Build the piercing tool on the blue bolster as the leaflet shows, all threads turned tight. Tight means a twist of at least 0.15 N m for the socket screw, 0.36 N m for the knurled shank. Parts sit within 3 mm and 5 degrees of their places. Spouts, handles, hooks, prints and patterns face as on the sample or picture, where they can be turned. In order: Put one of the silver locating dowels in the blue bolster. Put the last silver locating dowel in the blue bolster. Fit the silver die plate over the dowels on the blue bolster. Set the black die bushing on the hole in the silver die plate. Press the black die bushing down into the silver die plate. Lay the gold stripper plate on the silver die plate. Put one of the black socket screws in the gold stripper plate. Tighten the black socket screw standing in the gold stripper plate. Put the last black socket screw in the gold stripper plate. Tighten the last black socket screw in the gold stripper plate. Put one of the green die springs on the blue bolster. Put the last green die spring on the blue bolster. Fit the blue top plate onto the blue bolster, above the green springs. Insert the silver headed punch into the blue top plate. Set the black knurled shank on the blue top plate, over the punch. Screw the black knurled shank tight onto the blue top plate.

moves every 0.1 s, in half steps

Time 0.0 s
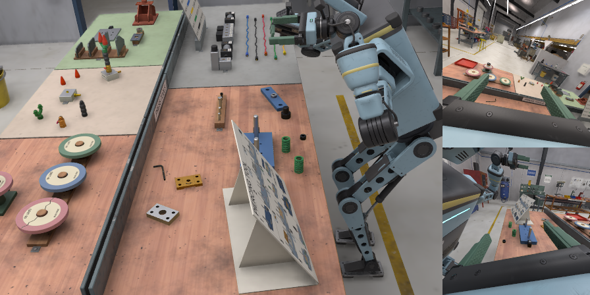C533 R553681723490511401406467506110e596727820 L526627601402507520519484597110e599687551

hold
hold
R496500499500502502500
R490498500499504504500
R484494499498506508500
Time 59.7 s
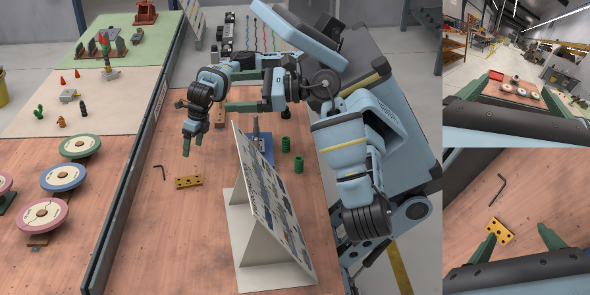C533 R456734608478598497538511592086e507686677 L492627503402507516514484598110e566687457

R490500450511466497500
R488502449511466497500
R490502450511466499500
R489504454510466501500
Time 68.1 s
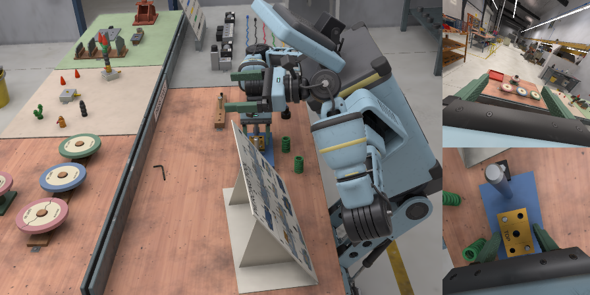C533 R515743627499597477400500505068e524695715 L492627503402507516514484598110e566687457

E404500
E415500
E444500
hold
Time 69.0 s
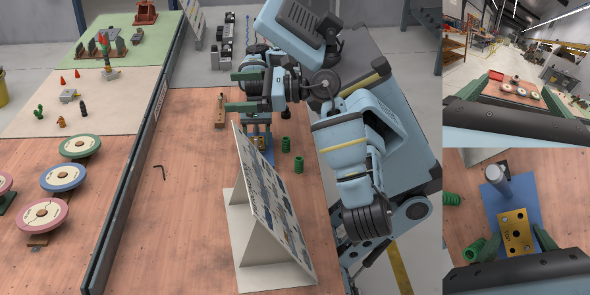C533 R515743627499597477400500505068e524695715 L492627503402507516514484598110e566687457

R500478500
R500454502502498500500
R501430510504490501500
R500414523506482500467
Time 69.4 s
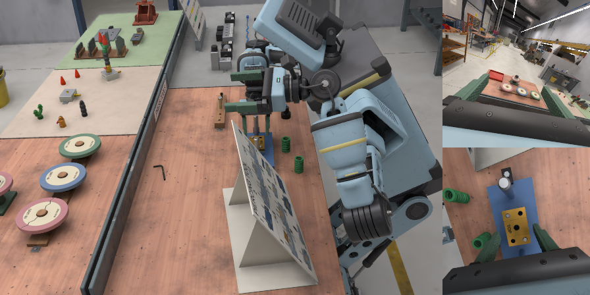C533 R515732628500598479400500500068e523690715 L492627503402507516514484598110e566687457

R497418552509478502500
R493434578511478503500
R491458595514480505500e552468557
R489476604517482508500
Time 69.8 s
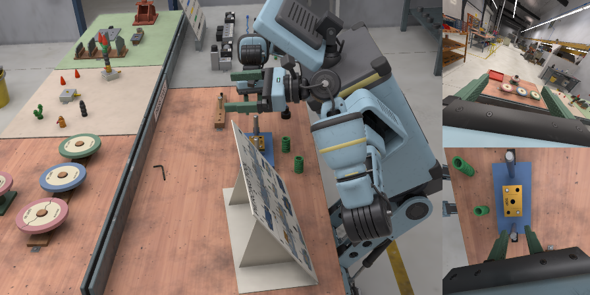C533 R513719645499599488401497485035e530681723 L492627503402507516514484598110e566687457

R484486609517482510500
R480490608518482512500
R474494608516482514500
R469496605514482515500
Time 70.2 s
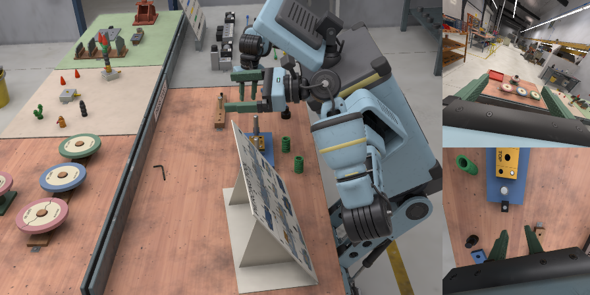C533 R508717669490600499405490470035e545680735 L492627503402507516514484598110e566687457

R466498603514482515500
R464502602512482514500e570504534
R459508599508482508500e562498525
R457512598507482502500e551502520
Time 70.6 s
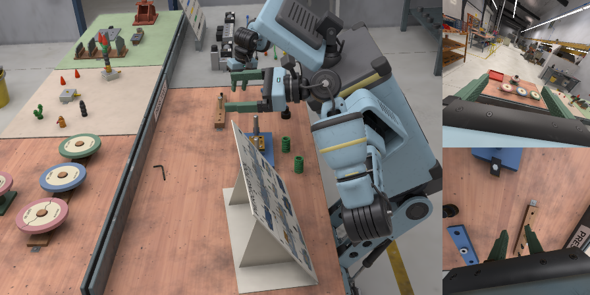C533 R500718692483598504411486457035e560681743 L492627503402507516514484598110e566687457

R456516594502480491500
R457518589498480482500
R454520586497480478500
R451526583497480478500
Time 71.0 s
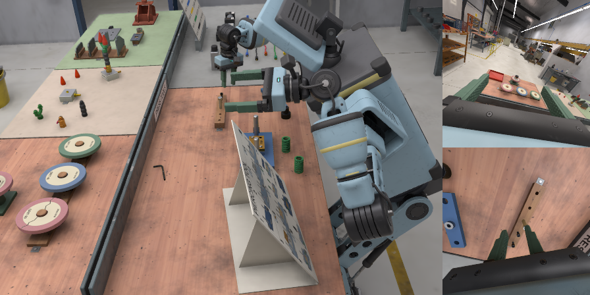C533 R490722711496600500417496444035e562683744 L492627503402507516514484598110e567687457

R453532576498480484500
R459540566500482492500
R472552542501486498500
R485562520502488501500
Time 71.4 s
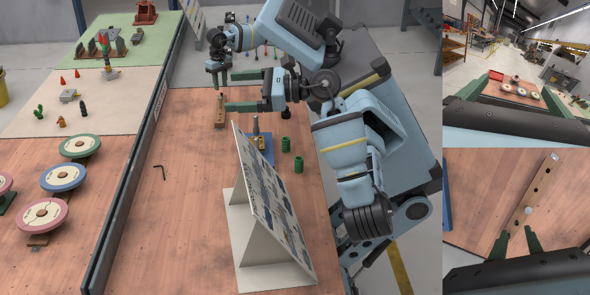C533 R483732724502600499424501435035e557685742 L492627503402507516514484598110e567687457

R495552505
R498532500
R500516498
hold
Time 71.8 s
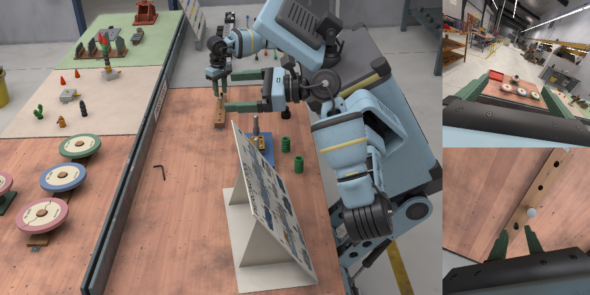C533 R483739724501600500426501433035e557688742 L492627503402507516514484598110e567687457

hold
hold
R500514500500500500488
R500528500
R500530500
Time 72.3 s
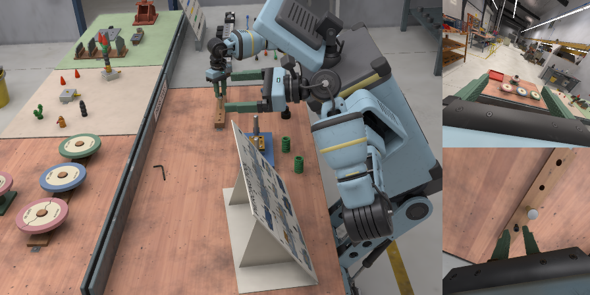C533 R483742724501600500425501433023e557689742 L492627503402507516514484598110e567687457

R500524500
R500514500
hold
hold
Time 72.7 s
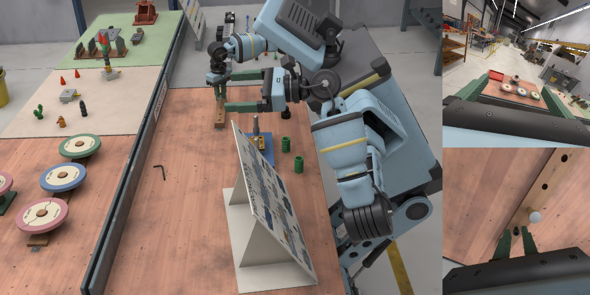C533 R483745724501600500426501433023e557689742 L492627503402507516514484598110e567687457

R500500500500498500477
hold
hold
hold
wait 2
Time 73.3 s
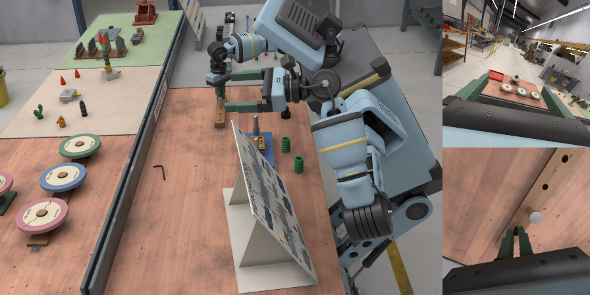C533 R483745724501600500426501433012e557689742 L492627503402507516514484598110e567687457

R500478500
R500454498
R500428494500488500500e496474499
R503414487500474500500
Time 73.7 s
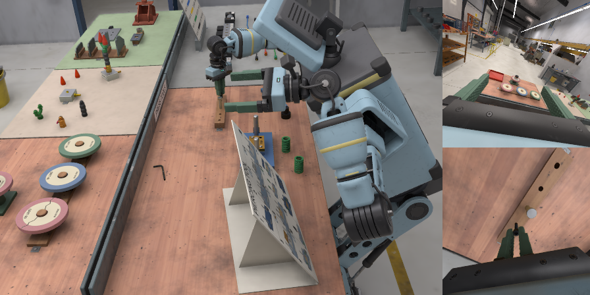C533 R483736724501600500428501430012e557687742 L492627503402507516514484598110e567687457

R507418471502466501500
R513438455502464501500
R517458436503464503500
R519474421504464507500
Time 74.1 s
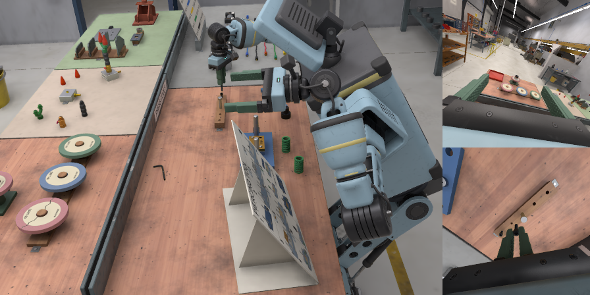C533 R485722714499600502449501414012e556683741 L492627503402507516514484598110e566687457

R522488408504464509500
R523494403503464512500
R524498401503464512500e481494490
R526498399502464510500e471490485
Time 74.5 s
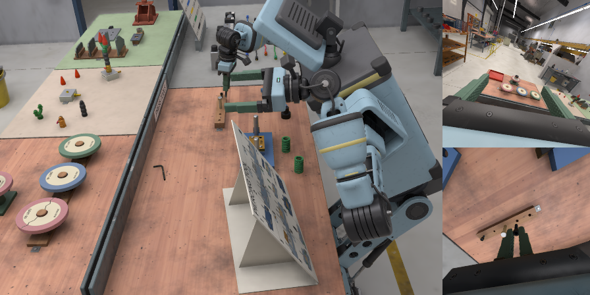C533 R490720693490599504475501403012e553682740 L492627503402507516514484598110e566687457

R525496397501464506500
R527496394500464502500
R529498394500464498500
R529498396500464494500
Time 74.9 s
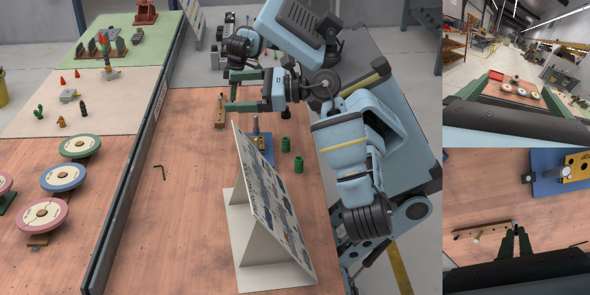C533 R496719670487599501502501400012e542681734 L492627503402507516514484598110e567687457

R529498396500464492500
R529496396499464490500e430488437
R530498398501464489500
R530498398501464489500
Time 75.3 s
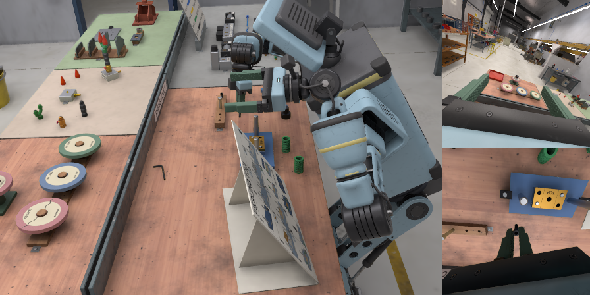C533 R502718647494600499529501404012e527680720 L492627503402508516514484598110e567687457

R530498398502464491500
R531498401502464491500
R527506411502466493500
R522518424501468496500e466502430
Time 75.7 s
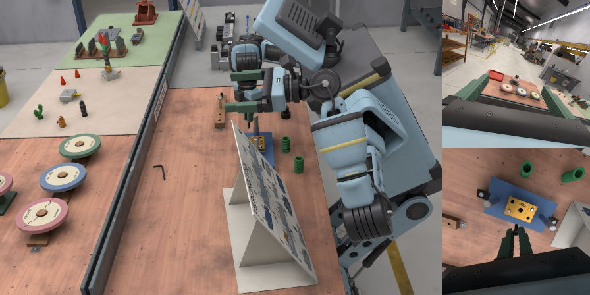C533 R509719626500600500554500416012e514679701 L492627503402507516514484598110e567687457

R512538451500472498500e481514457
R507552478500478500500
R502550493500488500500
R500534498
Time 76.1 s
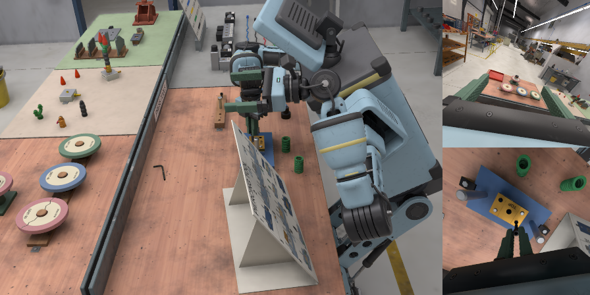C533 R511728619501600501567500425012e511684695 L492627503402508516514484598110e566687457

R500516500
hold
hold
hold
R498508500
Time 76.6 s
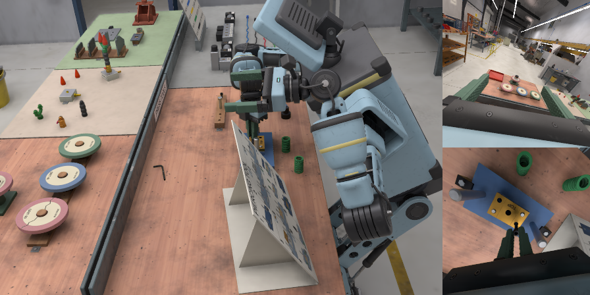C533 R511730619501600501567500426012e511685695 L492627503402507516514484598110e566687457

R498518500
R500522500
R500522500
R500524500
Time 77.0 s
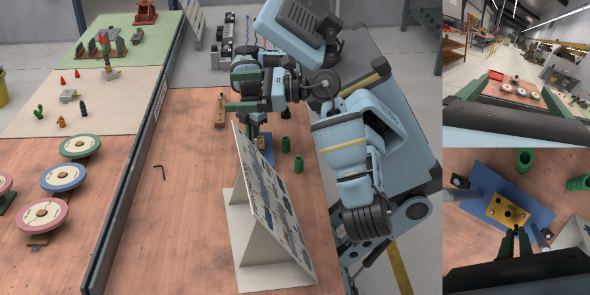C533 R510735619501600501567500426012e511688695 L492627503402507516514484598110e566687457

R500526500
R500522500
R500518500
hold
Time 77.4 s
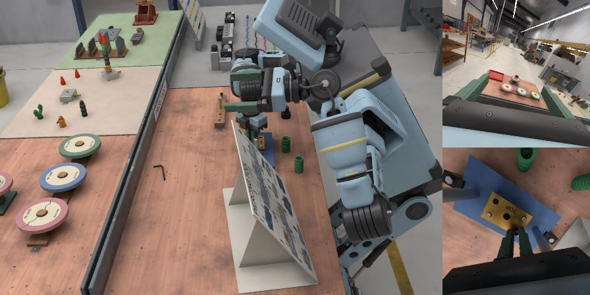C533 R510739619501600501567500426012e512691695 L492627503402507516514484598110e566687457

hold
R500502500500542498500
R500502500500586500500
R500504500500604500500
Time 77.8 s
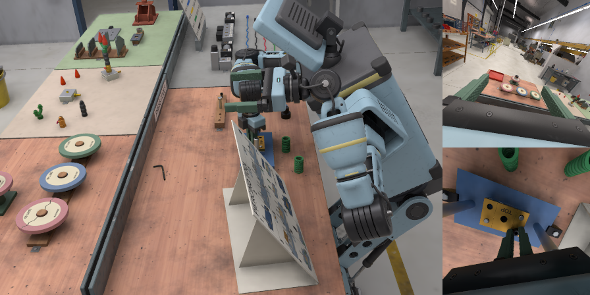C533 R510739619501600501541500409012e512691695 L492627503402507516514484598110e566687457

R500504500500606500500e500500502
R500504500500608500500
R500504500500606500500
R500504500502606500500
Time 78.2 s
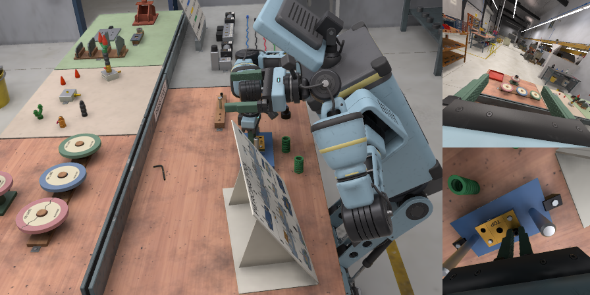C533 R510739619501600500464501407012e512691695 L492627503402507516514484598110e567687457

R500504500502606500500
R500504500502606500500
R500504500502606500500
R500504500502608500500
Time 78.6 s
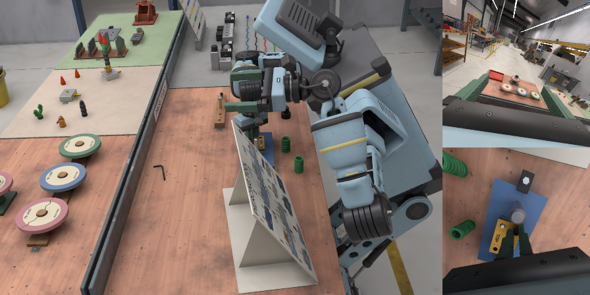C533 R510740619501600500409501460012e512693695 L492627503402507516514484598110e567687457

R500504500502606500500e500500500
R500504500502606500500
R500504500502606500500
R500504500502606500500
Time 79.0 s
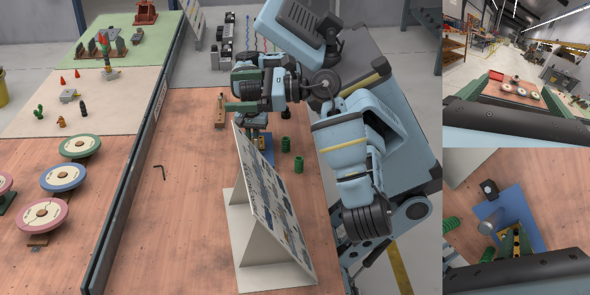C533 R510740619501600500407501537012e512693695 L492627503402507516514484598110e566687457

R500504500502606500500
R500504500502606500500
R500504500502606500500
R500504500502606500500e500502500
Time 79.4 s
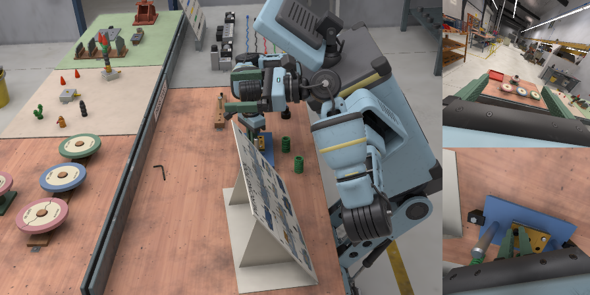C533 R510740619501600500460500592012e512695695 L492627503402507516514484598110e566687457

R500504500502606500500
R500504500502606500500
R500504500502606500500
R500504500502608500500
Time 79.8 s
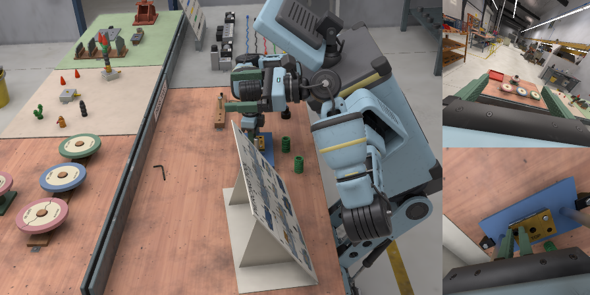C533 R510740619501600500537499593012e512696695 L492627503402507516514484598110e566687457

R500504500502606500500
R500504500502606500500
R500504500502600500500e500502498
R500504500502564500500
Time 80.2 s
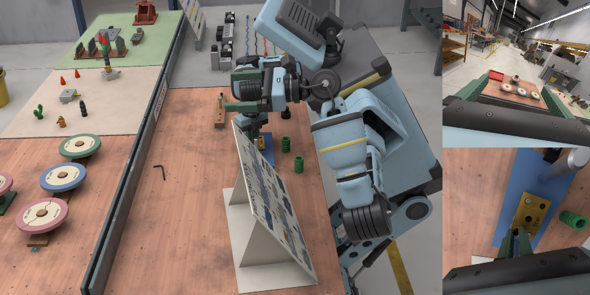C533 R510740619501600500591499541012e513697695 L492627503402507516514484598110e566687457

hold
hold
hold
R500500500500500500500
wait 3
R500502500500498500510
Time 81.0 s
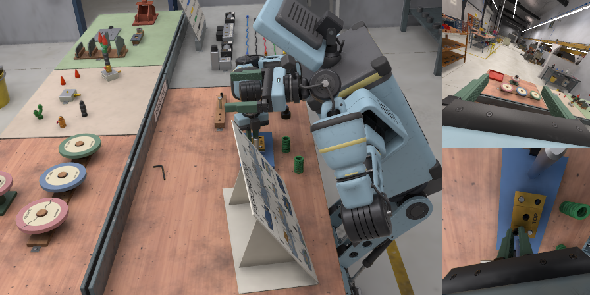C533 R510740619501600500595499532012e513697695 L492627503402507516514484598110e566687457

R500502500501490498506
R500502500501452498500
R500500500500412500500
R500500500498394500500
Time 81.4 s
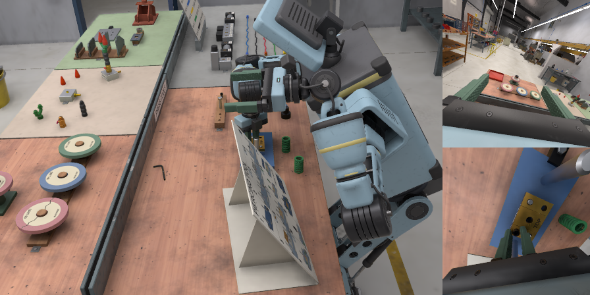C533 R510740619502600501578498562018e512697694 L492627503402507516514484598110e566687457

R500500500498392500500
R500500500500392500500
R500500500500390500500e498486500
R500498500498390500500
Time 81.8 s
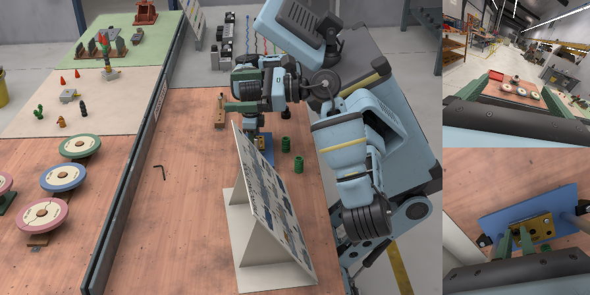C533 R510740619501600501508499600018e512695695 L492627503402507516514484598110e566687457

R500498500498392500500
R500500500500392500500
R500500500500392500500
R500500500500390498500
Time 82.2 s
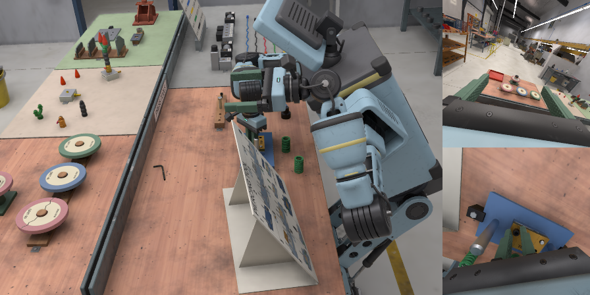C533 R510740619501600501433500574018e512694695 L492627503402507516514484598110e566687457

R500500500498390499500
R500500500498392500500e500490500
R500500500498392500500
R500498500500392500500
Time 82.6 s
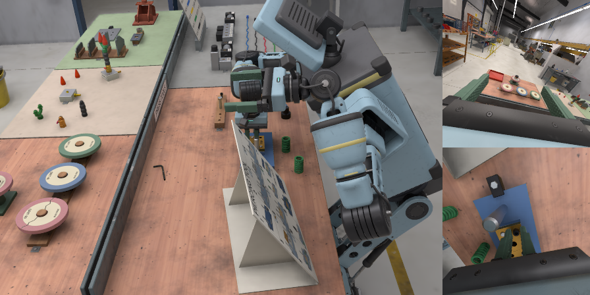C533 R510740619501600500400501501018e512693695 L492627503402507516514484598110e566687457

R500500500500390500500
R500500500500390500500
R500500500500392498500
R500500500500392498500
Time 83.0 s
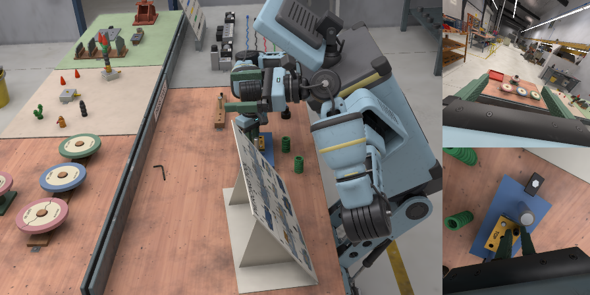C533 R510740619501600501431502428018e512692695 L492627503402507516514484598110e566687457

R500500500498390500500e500490500
R500500500498392500500
R500498500500392500500
R498498500500392500500
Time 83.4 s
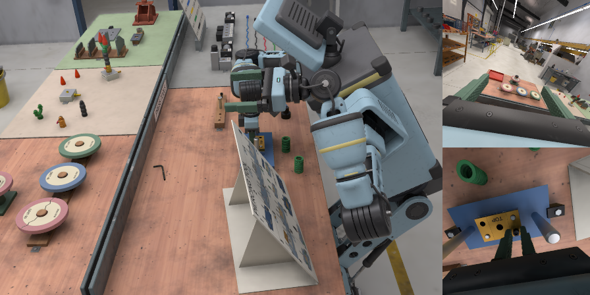C533 R510740619501600501505501400018e512691695 L492627503402507516514484598110e566687457

R498500500500390500500
R500500500500390498500
R502500500500392498500
R500500500498392500500e500492502
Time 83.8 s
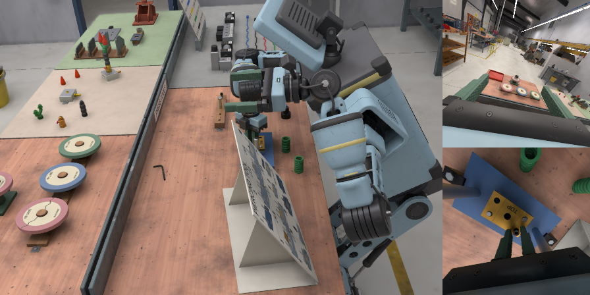C533 R510739619502600501577499436018e512691695 L492627503402507516514484598110e566687457

R500500500498398500482
R500500500500434500500
R500500500500480500500
R500500500500540500500
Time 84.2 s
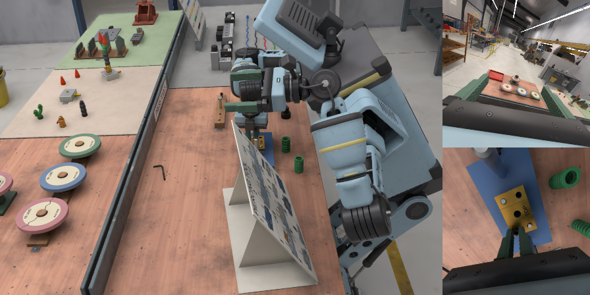C533 R510739619501600500598499479012e512690695 L492627503402507516514484598110e566687457

R500500500502586500500
R500500500502606500500
R500500500500610500500
R500500500500610500500e500498500
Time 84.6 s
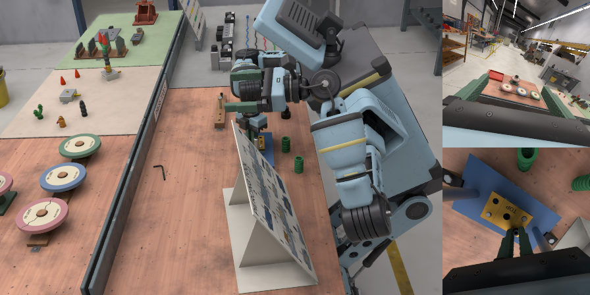C533 R510740619501600500559499420012e512691695 L492627503402507516514484598110e566687457

R500500500502610500500
R500500500502610500500
R500500500502610500500
R500500500502610501500
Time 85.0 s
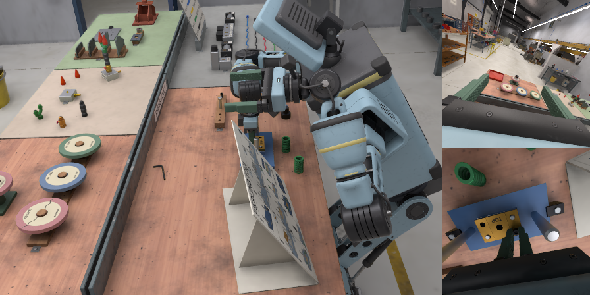C533 R510740619502600500481500402012e512692696 L492627503402507516514484598110e566687457

R500500500502610501500
R500500500502610500500
R500500500502610500500e500498498
R500500500502610500500
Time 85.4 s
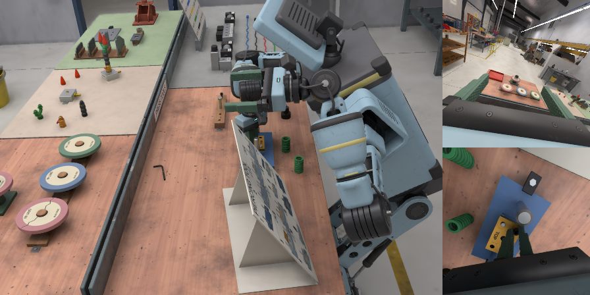C533 R510740619501600500415501448012e512692695 L492627503402507516514484598110e566687457

R500500500502610500500
R500500500500610500500
R500500500500610500500
R500500500502610500500
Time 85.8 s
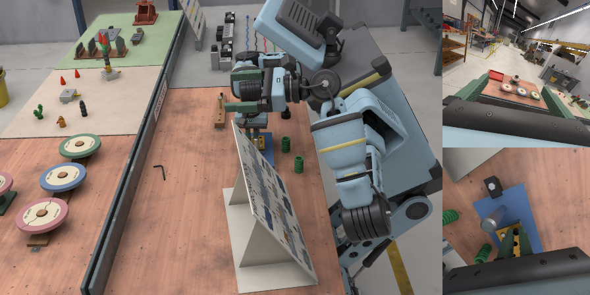C533 R510740619501600500404501527012e512694695 L492627503402507516514484598110e566687457

R500500498502610500500e498500500
R500500498500610500500
R500500500500610500500
R500500500502610500500
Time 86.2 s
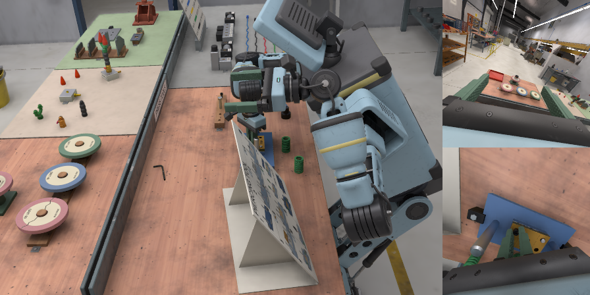C533 R510740619502600500455501589012e512694695 L492627503402507516514484598110e566687457

R500500500502610500500
R498500500502610501500
R498500500502610501500e500500498
R498500500502610500500
